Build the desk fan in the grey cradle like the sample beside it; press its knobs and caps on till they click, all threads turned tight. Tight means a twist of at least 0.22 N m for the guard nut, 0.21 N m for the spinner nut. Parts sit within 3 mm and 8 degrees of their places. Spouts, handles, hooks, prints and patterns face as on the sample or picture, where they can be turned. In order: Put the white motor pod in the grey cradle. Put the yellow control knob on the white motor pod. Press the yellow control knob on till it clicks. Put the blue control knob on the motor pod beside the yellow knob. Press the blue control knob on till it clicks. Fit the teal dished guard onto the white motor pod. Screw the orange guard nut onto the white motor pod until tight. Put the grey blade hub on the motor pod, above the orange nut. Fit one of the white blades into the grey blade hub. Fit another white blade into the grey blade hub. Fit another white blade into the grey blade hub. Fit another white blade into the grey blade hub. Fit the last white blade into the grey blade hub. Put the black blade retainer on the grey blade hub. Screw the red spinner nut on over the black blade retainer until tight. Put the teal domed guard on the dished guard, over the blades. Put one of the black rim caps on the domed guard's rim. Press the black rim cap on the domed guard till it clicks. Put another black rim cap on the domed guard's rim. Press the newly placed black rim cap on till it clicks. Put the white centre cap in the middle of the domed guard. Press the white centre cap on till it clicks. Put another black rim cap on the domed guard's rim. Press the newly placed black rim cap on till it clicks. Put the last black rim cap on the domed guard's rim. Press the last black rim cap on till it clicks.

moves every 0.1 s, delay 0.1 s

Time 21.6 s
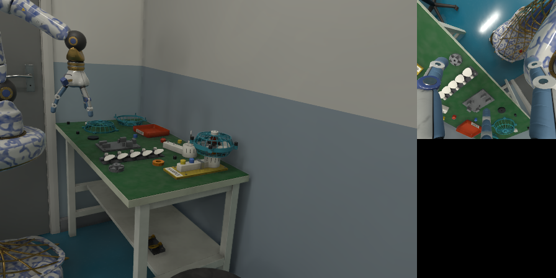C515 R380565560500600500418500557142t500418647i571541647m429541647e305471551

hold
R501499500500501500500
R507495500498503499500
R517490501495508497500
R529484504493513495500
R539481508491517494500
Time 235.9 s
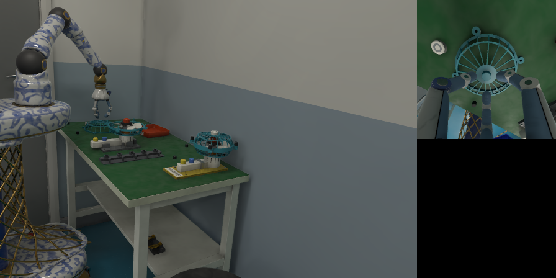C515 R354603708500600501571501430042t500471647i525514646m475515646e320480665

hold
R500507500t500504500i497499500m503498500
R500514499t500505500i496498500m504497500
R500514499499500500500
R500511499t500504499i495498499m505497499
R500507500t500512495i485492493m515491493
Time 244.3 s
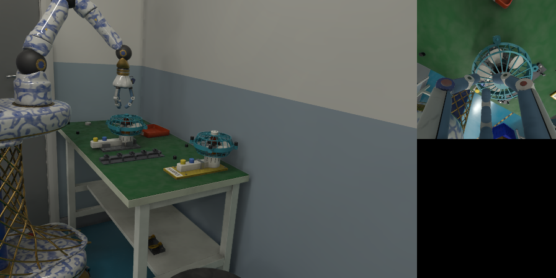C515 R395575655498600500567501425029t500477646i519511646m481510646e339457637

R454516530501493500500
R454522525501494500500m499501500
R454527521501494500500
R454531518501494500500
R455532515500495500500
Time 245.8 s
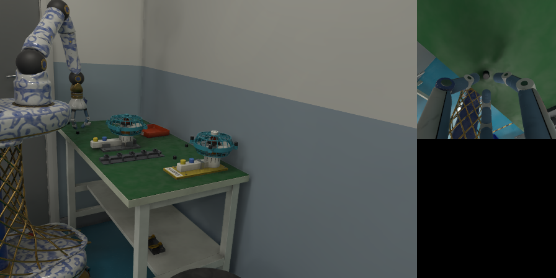C515 R334613676500600501582500443031t500477646i520512647m479512646e322471658

hold
hold
hold
R501509500t500501500i498499499m502499499
R501517500t500505498i493496497m507496497
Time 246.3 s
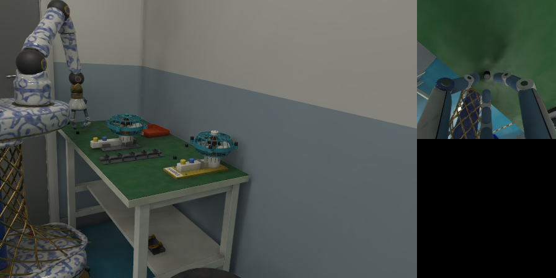C515 R334613677500600501582501443031t500477646i520512646m479512646e322471659

R501517500t500501500i498499499m502499499
R500512499t500499501i502501501m498501501
R500506499500500500500m497502502
R500501500
Rt500499500
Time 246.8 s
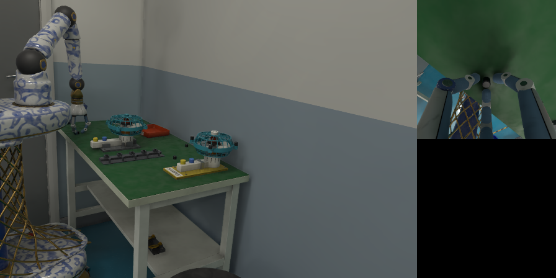C515 R335620676500600500582500443028t500478646i519511646m480511646e328477663

hold
Rt500503500i498499500m502499500
Rt500505500i496498500m504498500
Rm504497500
Rt500505500i496498500m504497500
Rt500505500i496498500m505497500
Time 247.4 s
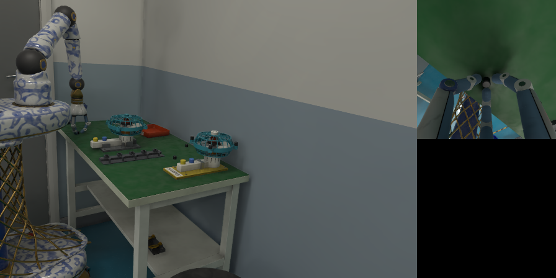C515 R334620676500600500582501443021t500482646i516509646m484509647e328477663

Rt500505500i496498500m505498500
Rt500505500i496498500m505498500
Rt500501500i500499500m501499500
Rt500503498i495497497m505497497
Rt500506496i491495495m509494494
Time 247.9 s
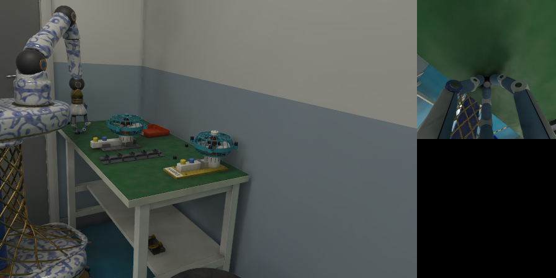C515 R334620676500600501582501443013t500486647i514508647m487507648e328477663

Rt500509496i489494494m512493493
Rt500508496m511494494
hold
hold
R500490500
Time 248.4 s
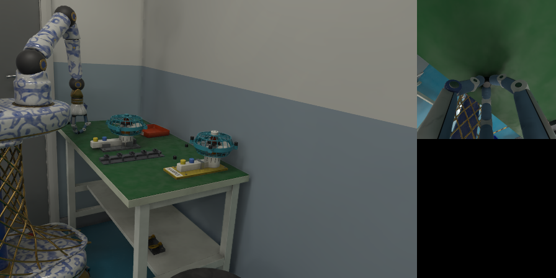C515 R334620676500600500582501443011t500487646i513507646m488507646e328477663

R500478500
R500464500
R502453500
R508449498
R517450496
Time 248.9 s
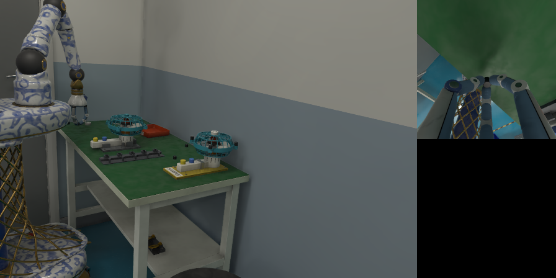C515 R335602676500600501582501443011t500487646i513507646m488507646e315463649

R532459493499501500500
R546469489
R555478484499501499500
R557485480499502499500
R556487475
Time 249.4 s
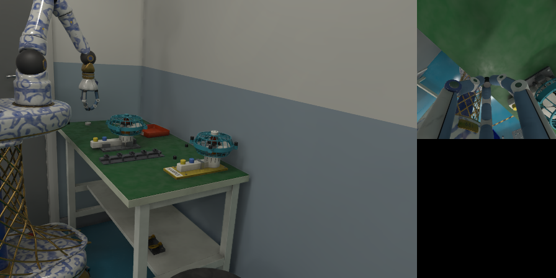C515 R357584669500600501581501442011t500487646i513507646m488507646e323455637

R554487471500502500500
R551487467500502499500
R548487464500502499500
R544487460
R541487456499502499500
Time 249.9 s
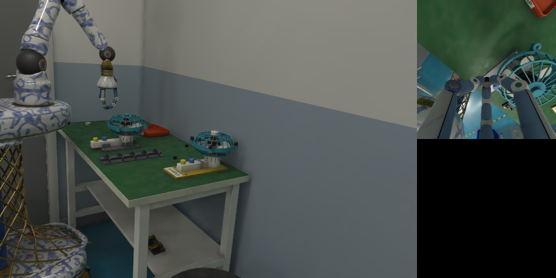C515 R385576651500600501579501439011t500487646i513507646m488507646e335453630

R536488453
R532491451499501500500
R527502454500501500500
R521515460
R513526472499501499500
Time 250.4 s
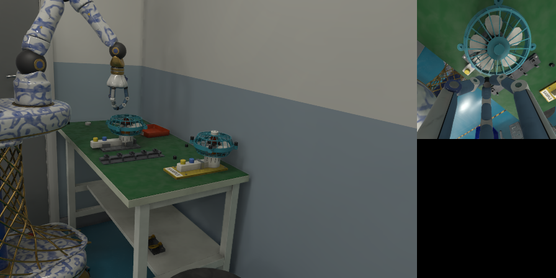C515 R401573627500600501578501437011t500487646i513507646m488507646e343453624

R506531485
R502525494
R501515498
R500506500
hold
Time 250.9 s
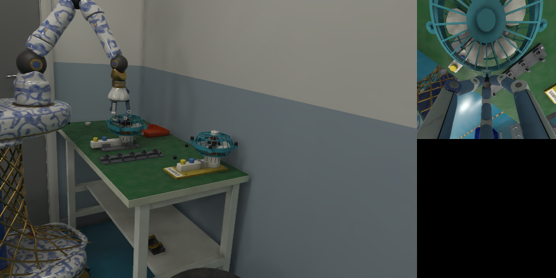C515 R405586618500600500577500437011t500487646i513507646m488507646e356459627

R500500500
hold
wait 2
R500501500
R500503500
R500504500
